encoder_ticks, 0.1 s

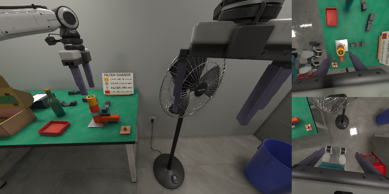R joints 140 18 -101 87 -43 98 -112, 369 -49 278, 0 0 -100, 0 -100 0, 128. L joints -34 129 46 76 119 -101 -52, 464 419 224, 0 0 -100, 92 40 0, 72. Torso joints 208. Base. Camera 156 29 421, 82 27 -51, 32 -95 0
3640,2252,898,3042,1557,3164,775,128,1659,3512,2570,2911,3407,895,1453,72,208,0,0,2048

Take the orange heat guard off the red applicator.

3640,2252,899,3042,1557,3165,775,128,1656,3508,2577,2911,3403,892,1389,72,208,0,0,2048
